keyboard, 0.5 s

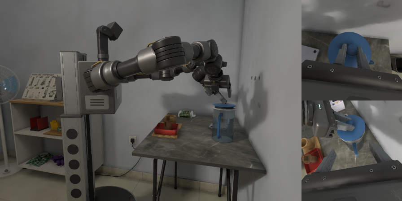R 354 127 976, 38 72 58, 84 0 -55, 90. L 421 181 1076, 62 73 -28, -41 0 -91, 26. Base. Camera 412, 0 16 99, 100 0 0

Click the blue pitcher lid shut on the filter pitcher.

L> d1 f13 x26
